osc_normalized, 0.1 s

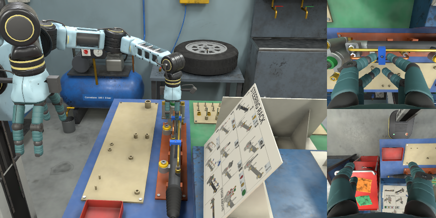R 309 -362 411, 0 0 -100, 0 100 0, 112, tips 19 -66 131, 19 66 131, -19 66 131, -19 -66 131. L 563 189 147, 0 0 -100, 0 -100 0, 18, tips 19 18 131, 19 -17 131, -19 -11 129, -19 9 130. Base. Camera 594 -893 757, -5 88 -47, 100 6 0

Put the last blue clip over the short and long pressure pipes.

[0.000, 0.000, 0.000, 0.000, 0.000, 0.000, -1.00, 0.000, 0.000, 0.000, 0.000, 0.000, 0.000, 0.000, 0.000, 0.000, 0.000, 0.000, 0.000, 0.001, 0.001, 0.008, 0.000, 0.000, 0.000, 0.55, 0.000, -0.009, 0.000, 0.000, 0.011, 0.000, 0.000, -0.010, 0.000, 0.000, 0.007, 0.000, 0.000, 0.000, 0.000]
